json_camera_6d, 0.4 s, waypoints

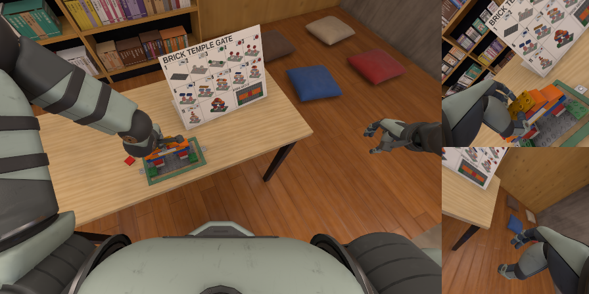R 438 -14 554, 0 48 88, 17 -87 47, 44, tips 13 11 105, 20 67 106, 5 68 105, -8 33 55. L -195 -15 647, 12 44 89, 38 81 -45, 17, tips 14 -19 91, 14 -58 93, 5 -38 52, -8 -36 47. Base. Head 0 62. Camera 1423, 0 -47 -88
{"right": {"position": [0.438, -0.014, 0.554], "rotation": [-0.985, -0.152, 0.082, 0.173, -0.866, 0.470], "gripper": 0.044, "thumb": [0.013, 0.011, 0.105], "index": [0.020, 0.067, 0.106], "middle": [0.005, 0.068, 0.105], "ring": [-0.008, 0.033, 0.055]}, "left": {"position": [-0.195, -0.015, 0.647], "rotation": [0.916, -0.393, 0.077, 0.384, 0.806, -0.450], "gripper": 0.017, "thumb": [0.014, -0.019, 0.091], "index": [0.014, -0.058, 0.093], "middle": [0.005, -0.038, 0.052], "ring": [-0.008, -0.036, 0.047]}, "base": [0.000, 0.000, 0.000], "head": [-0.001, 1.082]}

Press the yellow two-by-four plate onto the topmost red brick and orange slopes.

{"right": {"position": [0.438, -0.015, 0.555], "rotation": [-0.985, -0.152, 0.082, 0.173, -0.866, 0.470], "gripper": 0.044, "thumb": [0.013, 0.011, 0.105], "index": [0.020, 0.067, 0.106], "middle": [0.005, 0.069, 0.105], "ring": [-0.008, 0.033, 0.056]}, "left": {"position": [-0.195, -0.014, 0.648], "rotation": [0.916, -0.393, 0.078, 0.384, 0.805, -0.453], "gripper": 0.018, "thumb": [0.014, -0.018, 0.091], "index": [0.014, -0.059, 0.093], "middle": [0.005, -0.038, 0.052], "ring": [-0.008, -0.036, 0.047]}, "base": [0.000, 0.000, 0.000], "head": [-0.001, 1.082]}
